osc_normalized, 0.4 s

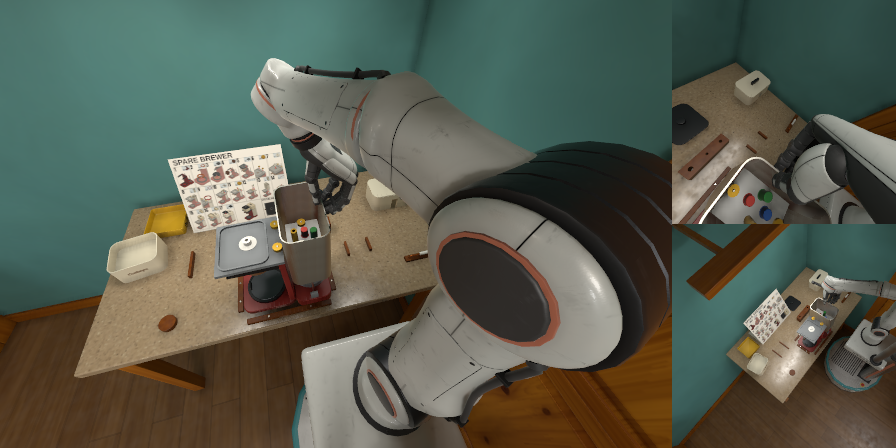R 483 60 363, -2 26 -97, 8 -96 -26, 0, tips 22 55 176, 29 74 179, 5 73 177, -18 70 173, -39 73 155. Base. Camera 16 138 827, 62 -15 -77, -24 -97 0

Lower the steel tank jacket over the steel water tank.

[-0.007, 0.001, -0.337, 0.000, 0.000, 0.000, 1.00, 0.000, 0.000, 0.000, 0.000, 0.000, 0.000, 0.000, 0.000, 0.000, 0.000, 0.000, 0.000, 0.000, 0.000, 0.000, 0.000, 0.000, 0.000]
